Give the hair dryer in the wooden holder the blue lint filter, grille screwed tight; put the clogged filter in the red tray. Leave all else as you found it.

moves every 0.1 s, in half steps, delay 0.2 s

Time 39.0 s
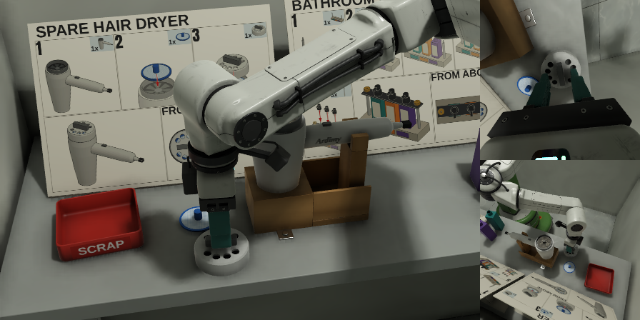C534 R485650423502600507510506401040e563569443

R517382527554440460500e419368500
R528382540549434451500e431366489
R540388549540434447500e457376480
R553404560518438449500
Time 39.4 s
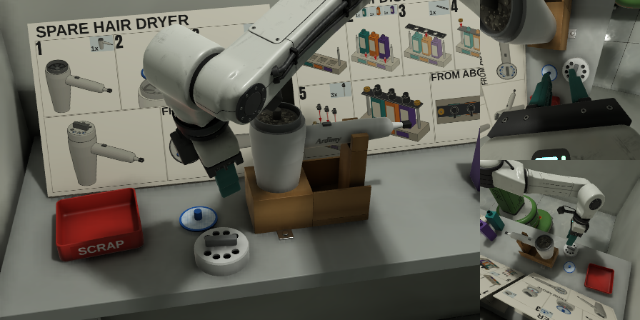C534 R488626429516588544554530421034e549543443

R560424566499442455500
R568452573492452464500
R567480571491460471500e597486498
R548504552494474480500e571518505
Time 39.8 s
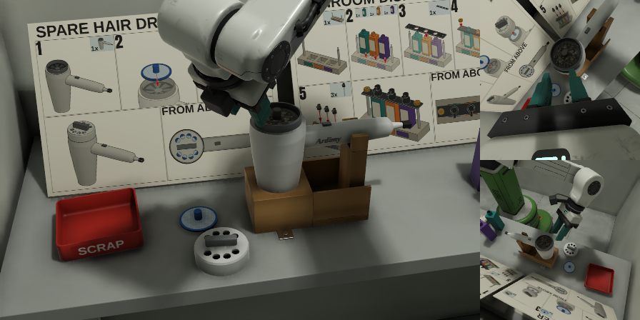C534 R501609443521579557588510454034e559524440

R527516529497486490500
R510514510
R504506503
hold
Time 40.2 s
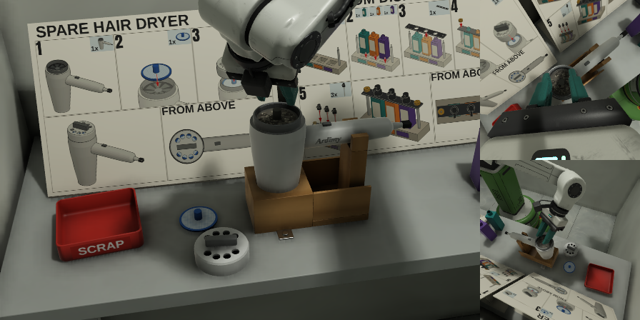C534 R508611450521579557594500466034e569527441

hold
R500510500499500498500
R500522500499500498466
R500526500
